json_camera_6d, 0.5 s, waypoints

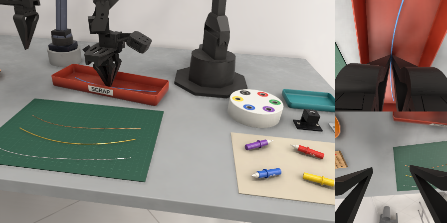R -331 -145 570, -6 87 49, 98 13 -12, 66. L -154 -75 720, -2 86 51, 28 -49 83, 1. Camera 326, 4 -86 -51
{"right": {"position": [-0.331, -0.145, 0.570], "rotation": [0.170, -0.473, 0.865, 0.984, 0.132, -0.121], "gripper": 0.066}, "left": {"position": [-0.154, -0.075, 0.720], "rotation": [-0.960, -0.164, 0.227, 0.279, -0.488, 0.827], "gripper": 0.001}}

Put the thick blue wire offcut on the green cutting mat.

{"right": {"position": [-0.331, -0.146, 0.570], "rotation": [0.170, -0.472, 0.865, 0.984, 0.131, -0.121], "gripper": 0.066}, "left": {"position": [-0.148, -0.146, 0.679], "rotation": [-0.960, -0.158, 0.231, 0.279, -0.491, 0.825], "gripper": 0.000}}
